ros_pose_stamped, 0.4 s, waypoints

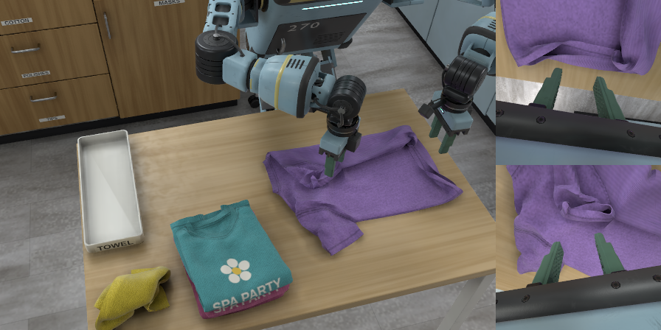R 594 -124 878, 0 1 -100, -70 72 0, 46. L 574 160 869, 0 -1 -100, -100 4 0, 46. Base. Camera 1364 -532 1828, -64 16 -75, 24 97 1
right_pose: {position: {x: 0.5938, y: -0.1236, z: 0.8783}, orientation: {x: -0.377, y: 0.926, z: 0.002, w: 0.003}}
right_gripper: {position: 0.0455}
left_pose: {position: {x: 0.5736, y: 0.1605, z: 0.8693}, orientation: {x: 0.695, y: -0.719, z: 0.002, w: 0.003}}
left_gripper: {position: 0.0456}
base: {forward: 0.0000, left: 0.0000, turn_left: 0.000}

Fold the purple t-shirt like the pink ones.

right_pose: {position: {x: 0.5937, y: -0.1235, z: 0.8785}, orientation: {x: -0.377, y: 0.926, z: 0.002, w: 0.003}}
left_pose: {position: {x: 0.5734, y: 0.1605, z: 0.8689}, orientation: {x: 0.695, y: -0.719, z: 0.001, w: 0.003}}
base: {forward: 0.0320, left: -0.0190, turn_left: 0.002}
